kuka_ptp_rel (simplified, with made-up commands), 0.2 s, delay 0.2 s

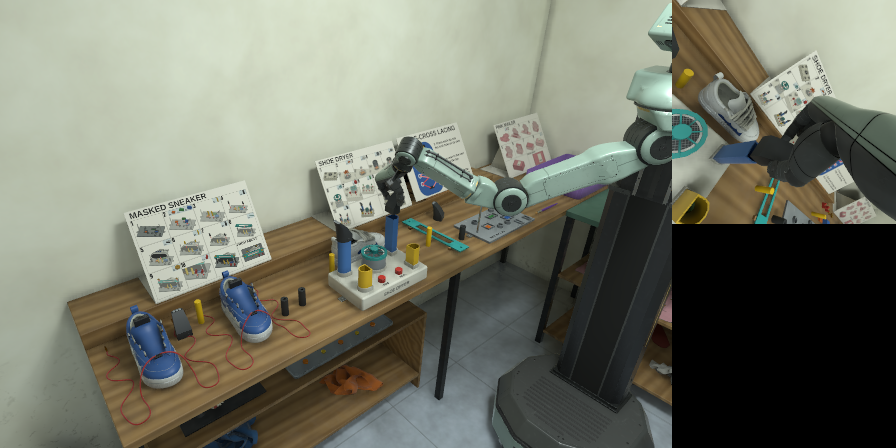R joints 45 57 63 -40 -102 22, 491 -596 277, -38 2 -92, 1 -100 -2, 22, tips 23 27 149, 20 82 150, 8 54 76, -13 52 67. Torso joints 632. Base. Camera 1539 422 952, -54 -70 -47, -79 62 -1

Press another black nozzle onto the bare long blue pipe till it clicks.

PTP_REL {A1 0.13, A2 -0.61, A3 -0.22, A4 0.62, A5 1.00, A6 -1.03}
GRIP(6.9)
SET_thumb({thumb_x -1.5, thumb_y -0.1, thumb_z -0.1})
